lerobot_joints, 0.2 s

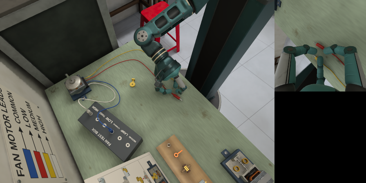R joints 7 -6 72 62 -97 60, 263 140 35, -10 46 -88, 19 -86 -47, 20, tips 0 -18 136, 16 9 137, -16 9 137. Torso joints 835. Base. Camera 490 364 623, -14 -45 -88, -88 47 -10
{"j1.pos": 7.0, "j2.pos": -6.2, "j3.pos": 71.5, "j4.pos": 62.0, "j5.pos": -96.9, "j6.pos": 59.8, "grip.pos": 14, "thumb_x.pos": 0.0, "thumb_y.pos": -18.4, "thumb_z.pos": 136.5, "index_x.pos": 16.2, "index_y.pos": 9.3, "index_z.pos": 137.0, "middle_x.pos": -16.1, "middle_y.pos": 9.3, "middle_z.pos": 136.7, "t1.pos": 834.6, "forward.pos": 0.0, "left.pos": 0.0, "turn_left.pos": 0.0}

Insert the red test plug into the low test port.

{"j1.pos": 3.2, "j2.pos": -0.3, "j3.pos": 58.5, "j4.pos": 59.8, "j5.pos": -95.5, "j6.pos": 52.4, "grip.pos": 14, "thumb_x.pos": 0.0, "thumb_y.pos": -18.4, "thumb_z.pos": 136.5, "index_x.pos": 16.5, "index_y.pos": 9.6, "index_z.pos": 136.5, "middle_x.pos": -17.0, "middle_y.pos": 9.4, "middle_z.pos": 136.3, "t1.pos": 834.6, "forward.pos": -0.1, "left.pos": 0.0, "turn_left.pos": 0.0}
